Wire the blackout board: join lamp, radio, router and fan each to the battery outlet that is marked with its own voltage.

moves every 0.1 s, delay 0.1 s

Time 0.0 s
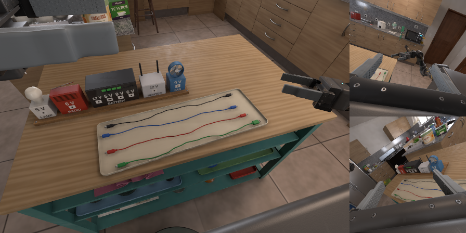C550 R574570346412507547546533582110e638608267 L486513300594507534535491407110e361525272

hold
R500498500 L500498500
R500492500e500492500 L500492500e500492500
R500485500e500484500 L500485500e500485500
R500478499e500479500 L500478499e500479500
R500474499e501477502 L500474499e500476499
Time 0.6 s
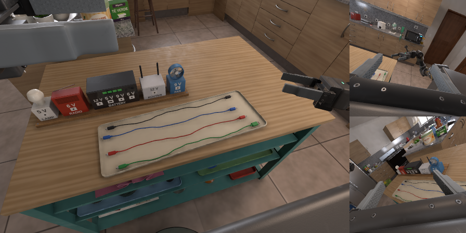C550 R574570346412507547546534582110e638608267 L487513300594507534535491407110e361525272

R500474500e502476502 L500474500e500476499
R500477500e501478501 L500477500e500478500
R500480500e500480500 L500480500e500480500
R499481500e499481500 L500481500e500481500
R499481500e499480499 L500480500e500480500
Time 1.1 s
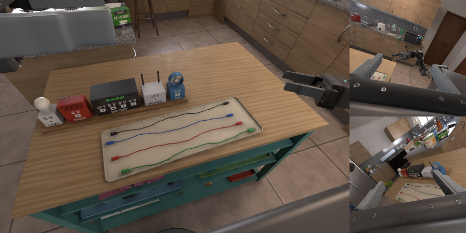C550 R574568346412507547546534582110e638608268 L487511300594507534535491407110e361524272

R500479500e500479500 L500479500e500479500
R500480500e500480500 L500480499e500480500
R500481500e500481500 L500481499e500481500
R500483500e499482499 L500483500e499482500
R500487500e498484497 L499488500e499486501
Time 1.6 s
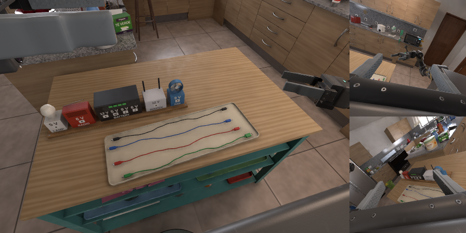C550 R574568346412507547546533582110e638608268 L487512300594507534535491407110e361524272

L499495500e499493500
hold
hold
hold
hold
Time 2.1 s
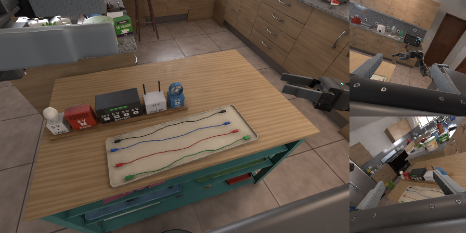C550 R574570346412507547546534582110e638608267 L486513300594507534535491407110e361524272

R499501500498500500480 L497503502500500501483
R496504502496499500460 L492507506500500502460
R493508505492498499460 L485514511501499504460
R490512507488497498460 L479521516501498507460
R486516508485496498460 L473528521502497509460
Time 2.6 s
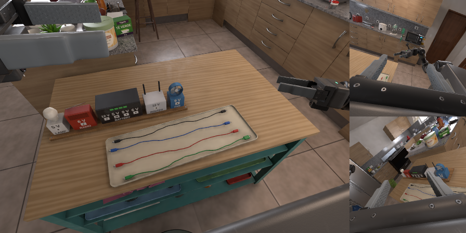C550 R572572347411512544545540580077e638606269 L482518303593511535536493407083e359527270

R482518509483496498460 L471532523502497510460
R479519508483495498460 L471534522502497510461
R477521507483494498500 L470536521502496510500
R473522506483493498500 L471537520503495509500
R470522505483492498500 L472537519503495509500
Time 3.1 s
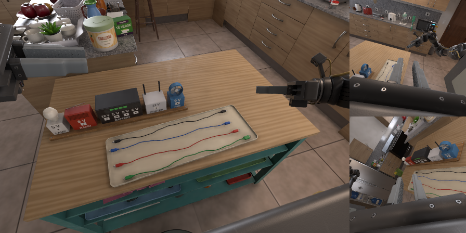C550 R561583352408526529539562568022e642598279 L467536315587526541542504409022e352537262

R465522504485491499500 L472538518504495509500e493512484
R463523503487490499500e484501536 L472539517504494509500
R460524502488490499500 L473540515504493508500
R458523502490489500500 L473541514503493507500
R457523502494489500500 L474542513503492507500
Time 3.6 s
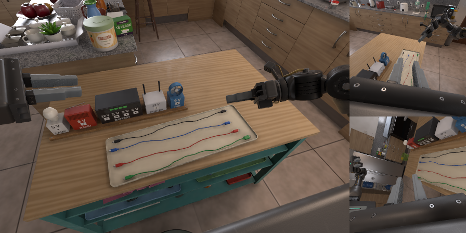C550 R542595353406533505530577556022e636595297 L452556324578535552549517415022e348545253

R456523501496489500500e470507533 L475543512503491506500
R457522501498489499500e470504531 L476542510503491505500
R457521501501489499500e466505531 L475543509502489504500
R457520502504489500500e467501530 L475543508502488502500
R456521503506488499500e465499529 L476544507501487502500
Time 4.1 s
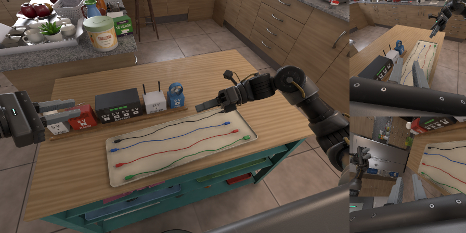C550 R518608354407533483518580558022e619600315 L439580330564539566561526426022e346556245

R457521504508489498500e462499529 L475544507500485501500
R457521504510489498500e460498527 L475543506499484500500
R458520505512489498500e463490527 L475542505498482499500
R460520506513490497500e463487526 L476540505498482498500
R462519507514490496500 L477539504497481497500
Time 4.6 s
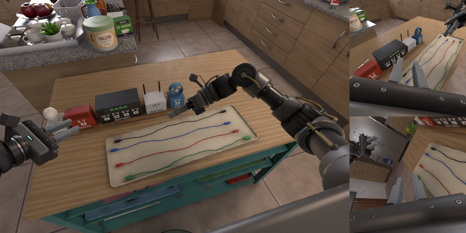C550 R495619357413540470506568573022e599598331 L425603333542540581580525446022e346567237

R463518508515490496500 L478535504495481496500
R466517510516491496500 L479531504495481496500
R468516510517492496500 L479529504494482496500
R470515511517492495500 L479527504494482496500
R472514512517493495500 L479524504494482495500e505509509
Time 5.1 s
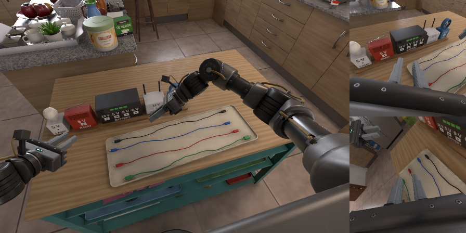C550 R477629361422555469495544589022e578591341 L414621336516546587595516474022e349578235

R473514514517493494500 L479522504493482495500e505506512
R475514514517494494500 L479520505492482495500
R477513515517494494500 L480519505492482495500
R479513515516495494500 L480518506492483496500
R481511515515495495500 L478516506491483496500
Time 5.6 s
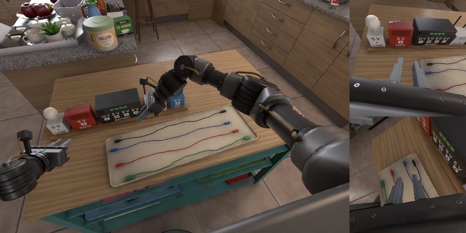C550 R463636369432570478486516598022e560583346 L402632338493557582600505505022e351581241

R485509513513496495500 L477515506491483495500
R490506510509498496500 L480512506492485496500
R494503506506499498500 L483509506493487497500
R498502502 L487506504494490497500
L492504502496494498500
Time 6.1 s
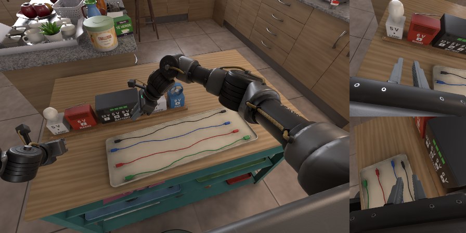C550 R457640374438578488481500598022e549578346 L392639342477568569595500531022e354579253

R500500500
L499501499499499500500
hold
L500500500
hold
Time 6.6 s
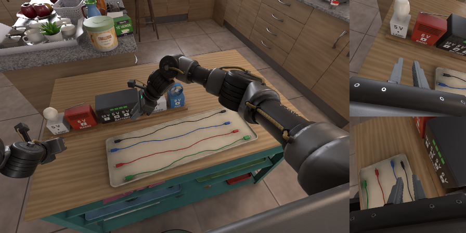C550 R457640374438578488481500598022e549578346 L390639342475571566594500535022e355578257

hold
B500500505
B500500519
L499500499 B500500536
B500500544
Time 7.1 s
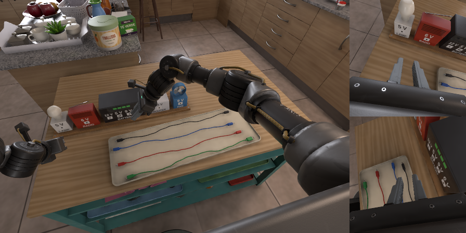C550 R457640374438577488481500598022e550578345 L390639342475571566594500535022e355578259

R497500498 B500500540
R499500499 B500500524
R502500501
R505500502 L504499502
hold
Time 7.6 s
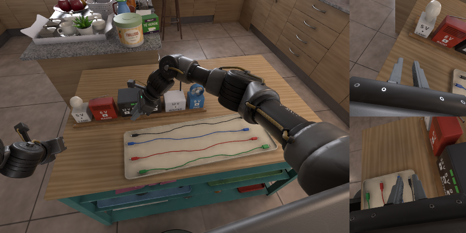C550 R457640374438578488481500598022e549578346 L390640342476571567594500535022e355578257

hold
R498499499
hold
hold
hold
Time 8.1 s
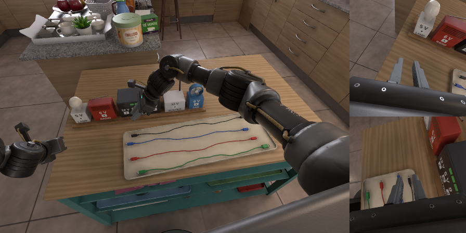C550 R457640374438578488481500598022e549578346 L390640342475571566594500535022e355578257

R501504500
R500510499
R500518498
R500525499500499500500
R501532499
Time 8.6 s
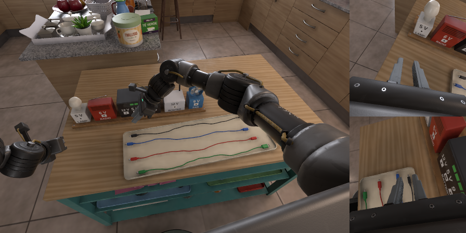C550 R457646374438578488481500598022e548580346 L390640342475571566594500535022e355578257

R501535499500499500500
R501532499
R500524499
R501517499
R501509500
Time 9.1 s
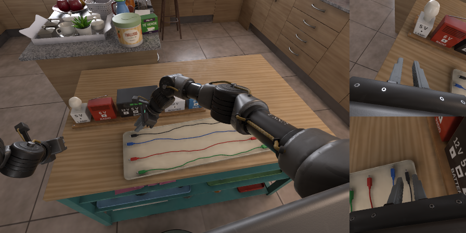C550 R457661373438578487480500598022e542586342 L390640342475571566594500535022e355578257

R500504500
hold
hold
hold
R498503499
R495506497500499500500
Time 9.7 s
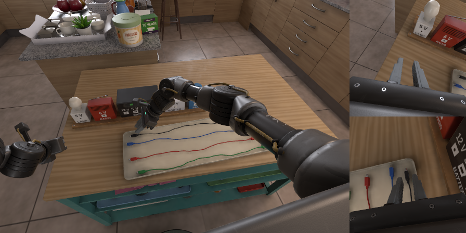C550 R457663373438578487480500598022e541587341 L390640342475571566594500535022e355578257

R492511495
R490514495
R491516496
R494514497
R498510499
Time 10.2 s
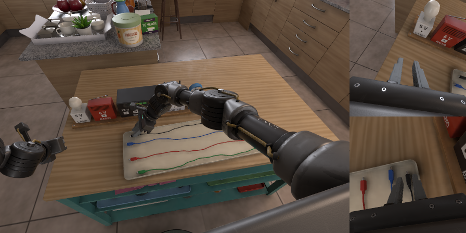C550 R453669371438578486479500598022e533589338 L390640342475571566594500535022e355578257

R500505501
R500502500
hold
hold
R500500500500499500478
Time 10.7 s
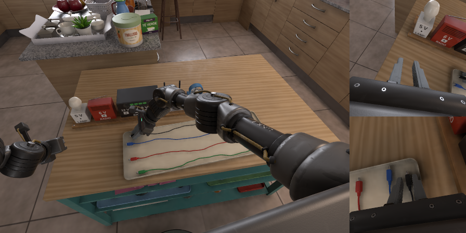C550 R453672371438578487479500598022e530589336 L390639342475571566594500535022e355578257

hold
hold
R500499500
hold
hold
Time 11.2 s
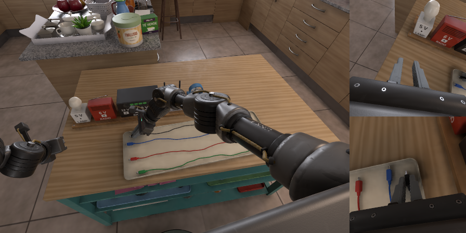C550 R453672371438578486478500598011e529589336 L390640342475571566594500535022e355578257

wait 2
R500498500
R500495500500501500500
R501491500500503500500
R502489500500506500500
R503487502500510500500
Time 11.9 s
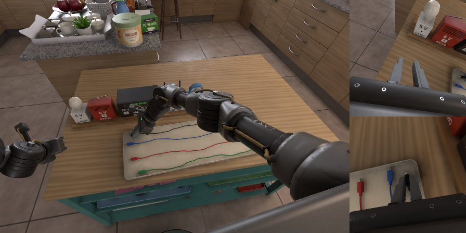C550 R453670371438578487480500598011e533589337 L390640342475571566594500535022e355578257

R504487503500513500500
R505489504500516500500
R506491504500518501500
R507493504500519501500
R507493505500519500500
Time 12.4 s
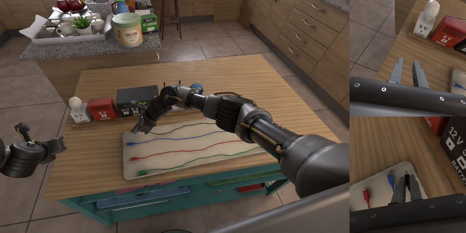C550 R455664373437578503505500600011e549595339 L390639342475571566594500535022e355578257

R506494506500519500500
R506496506500519500500
R507496507500519500500
R507496506500519500500
R507496507500519500500
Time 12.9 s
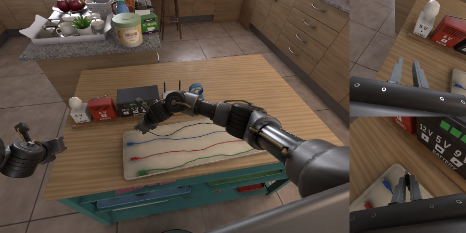C550 R458661376442578525540500592011e557601336 L390640342475571566594500535022e355578257

R507497506500519500500
R507497507500519500500
R506497508501519500500
R506498508501519500500
R506499508500519500500
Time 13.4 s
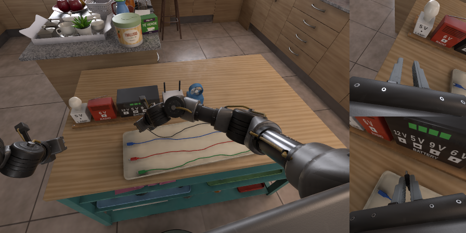C550 R462659380454578543569500572011e557604334 L390639342475571566594500535022e355578257

R506499508500519500500
R506500508500519499500
R505500509500519499500
R504501509500519500500
R503502510500518500500
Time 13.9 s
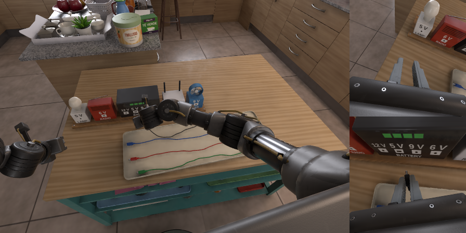C550 R465659384472578556590500544011e551607331 L390639342475571566594500535022e355578257

R503503511501516500500
R502504512501513500500
R502505511500510500500
R501504509500505500500
R501503506500502500500
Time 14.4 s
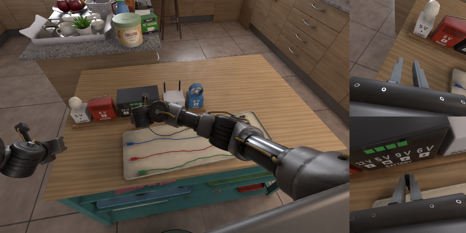C550 R467661390488578562598500518011e543606330 L390640342475571566594500535022e355578257

R500501503
R500500501
hold
hold
R500500501
R499500503
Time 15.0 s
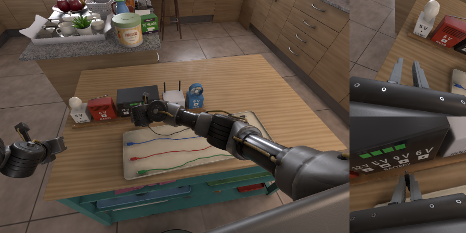C550 R467662392489578562599500517011e542605330 L390639342475571566594500535022e355578257

R498499504
R498499505
R499500505
R499500505
R499500505
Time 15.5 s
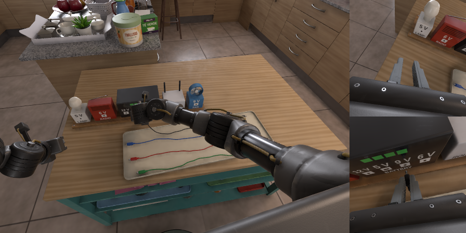C550 R466662395489578562599500517011e540604331 L390640342475571566594500535022e355578257

R499500505
R499500505
R499499505
R499499505
R500500505
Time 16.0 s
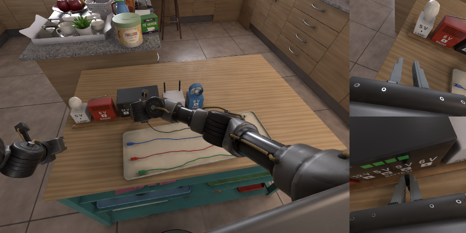C550 R465662397489578562599500517011e538602331 L390640342475571566594500535022e355578257

R500500505
R499499506501500500500
R499499507
R499499508
R499499509
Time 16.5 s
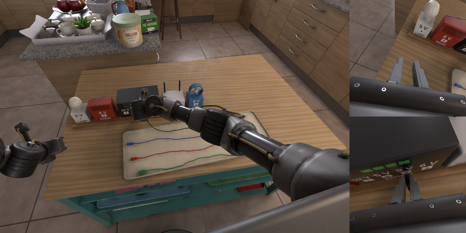C550 R465662400490578562599500517011e536601332 L390639342475571566594500535022e355578257

R499499510
R499500510
hold
hold
hold
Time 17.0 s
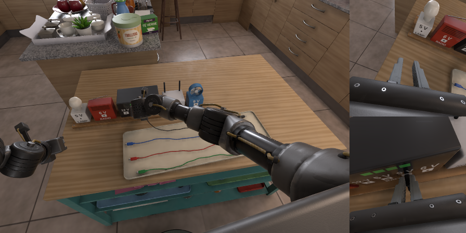C550 R464662401490578562599500517011e535600332 L390639342475570567594500535022e355579258

R500499502
R501499499
R501499498
hold
hold
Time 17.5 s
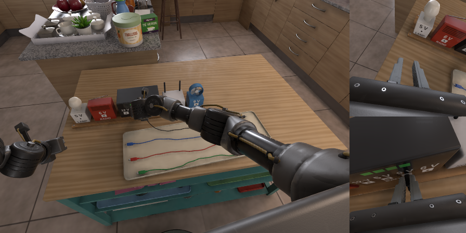C550 R465662400489578562599500517011e537601331 L390640342475571566594500535022e355578256

hold
R500500500
hold
hold
hold
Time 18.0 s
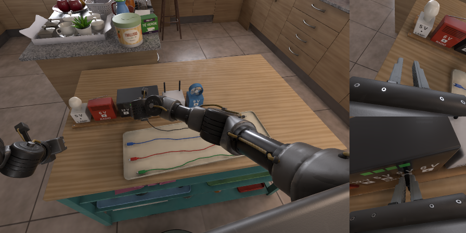C550 R465662401489577562599500517011e536601332 L390639342475571566594500535022e355578257

R501499499500500500511
hold
hold
hold
hold
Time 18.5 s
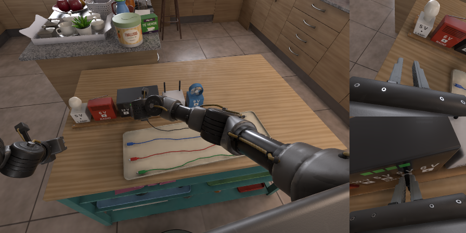C550 R465662400489577562599500517011e536601332 L390640342475571566594500535022e355578257

hold
hold
hold
R500498498 L500498504500502500500
R501495496 L500496509499504500500
R502491493 L500492516499508500500
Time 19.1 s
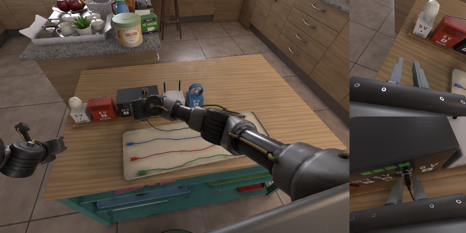C550 R465662400489577562599500517022e537601332 L390639342476571567594500534022e355578257

R504488490 L501489523498512500500
R508485486 L501486530498515500500
R513483482 L501483536498517500500
R522483481 L501482537497518500500
R530484482501500500500 L501482537497519500500
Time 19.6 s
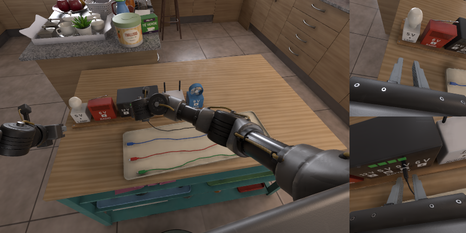C550 R468655394489577563599500517022e544604332 L390634356491573568599501512022e355574261

R538486486 L501482537497519500500
R543488489502500500500 L501482537497518500500
R546492492 L501484532498515500500
R547494495501500500500 L501487527498513500500
R548495497502501500500 L500491519499510500500
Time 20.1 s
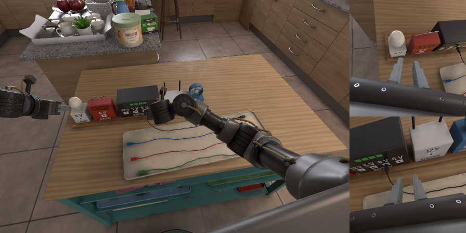C550 R488647386488576564598500517022e562615325 L391625375513577563598501479022e360567274

R549495498 L500494512499506500500
R548496499501500500500e529516478 L500498505
R548497500501500500500e529513478
R548496500502500499500e529509481
R547496499502500500500
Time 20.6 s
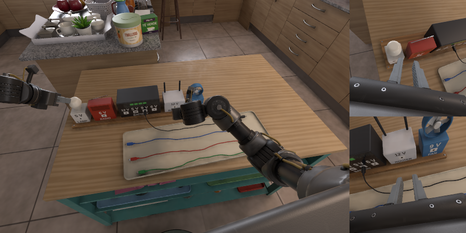C550 R513645385488574566599500517022e578623314 L391622381519578560595500469022e364564280

R547496499502500500500
R546496499
R540496498501500500500
R533496498501500500500
R522497498
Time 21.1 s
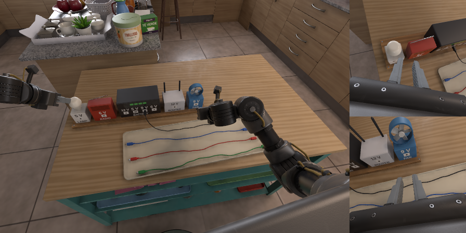C550 R538643384488572569598500517022e594624306 L391622381519578560595500469022e364564280

R514498499e509499495
R506499500e503501497
Re501501499
hold
hold
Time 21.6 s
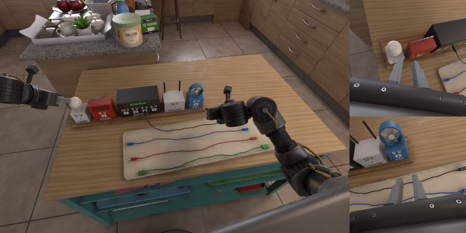C550 R545642384488571569598500517022e599624304 L391622381519578560595500469022e364564280

hold
B500500495
B500500487
L500499500 B500500477
R502500500 L502499501 B500500468
B500500458
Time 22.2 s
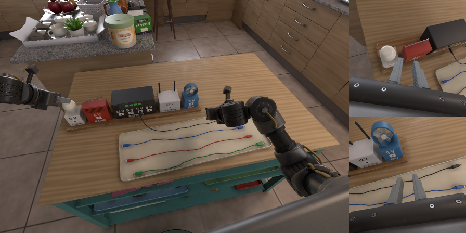C550 R545642384488571569598499517022e599624305 L391622381519578560595500469022e364564278

R502500500 B500500450
B500500443
L501500500 B500500437
R501500499 L501500500500501500500 B500500432
B500500426
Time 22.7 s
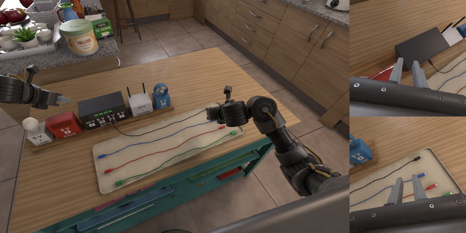C550 R545642384488571569598500517022e597623306 L391622381519578560595500469022e363564276

L501499500 B500500422
B500500419
L501499500 B500500418
B500500417
B500500419
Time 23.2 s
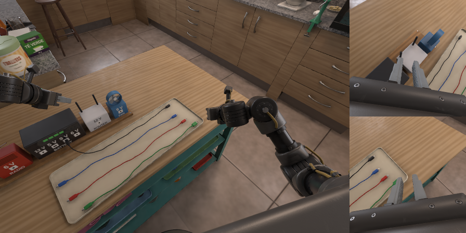C550 R545642384488571569598500517022e597623306 L391622382520578560595500468022e363564276

B500500420
B500500422
B500500427
B500500432
B500500438
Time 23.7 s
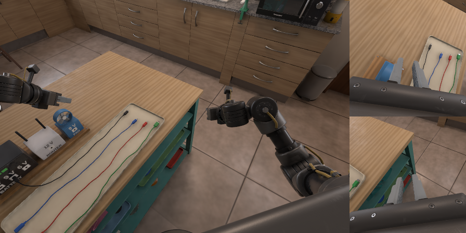C550 R545642384488571569598500517022e597623306 L391622382520578560595500469022e363564276

L499500499 B500500445
B500500453
R499499500 L499500499 B500500461
B500500470
L498500499 B500500479
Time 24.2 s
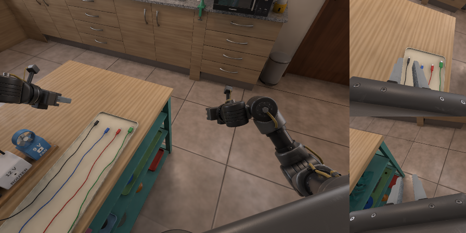C550 R545642384488571569598500518022e598623305 L391622381520578560595500469022e363564278

R499500500 B500500488
R498500500 L498500498500499500500
hold
hold
hold
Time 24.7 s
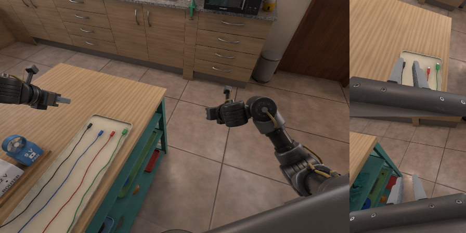C550 R545642384488571569598500517022e599623304 L391622381519578560595500469022e364564280

hold
L501504500
L500510500
L500518501
L501526501
L502534502
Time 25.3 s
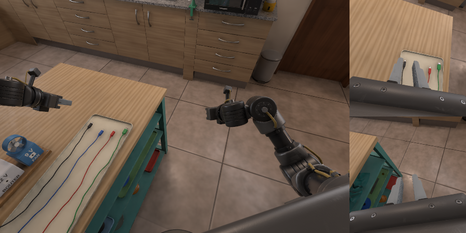C550 R545642384488571569598500517022e599623304 L391626381519578560595500469022e364566280

L501540502
L502543502
L502543502
L502540502501501500500
L501537501
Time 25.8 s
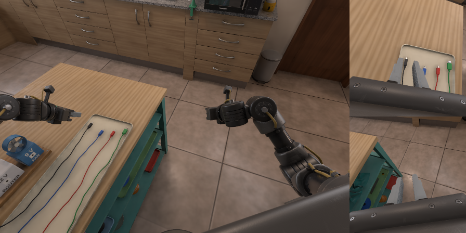C550 R545642384488571569598500517022e599623304 L392647383519578559595500469022e370577282

L501531501
L500524501
L501515500
L500509499
hold
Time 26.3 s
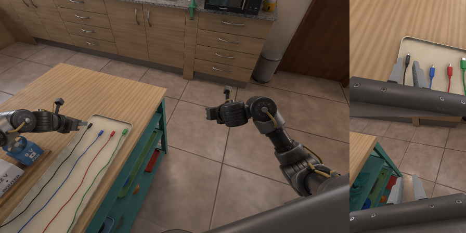C550 R545642384488571569598500517022e599623304 L392662383520578560595500468022e375585283

L500501500
hold
hold
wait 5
L502503502
L503506505
